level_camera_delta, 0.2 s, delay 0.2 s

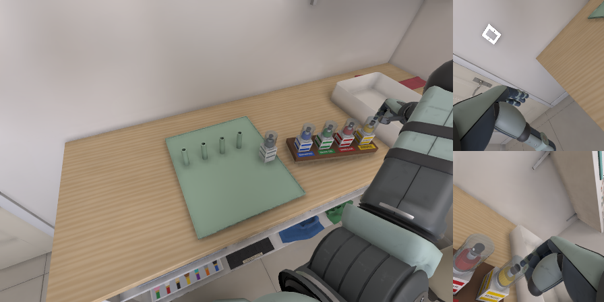R 508 459 554, -2 94 34, 21 -33 92, 0, tips 18 37 67, 14 44 106, 5 37 62, -8 33 56. L -494 396 85, 0 100 0, 54 0 -84, 81, tips 13 10 103, 18 -89 104, 3 -89 105, -11 -90 102. Base. Head -33 48. Camera 600, 0 75 66, 100 0 0

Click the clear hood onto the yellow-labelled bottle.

R501514498498500501500t500500500i500497499m500500500r500500500 L501500502500500500500 B500500500
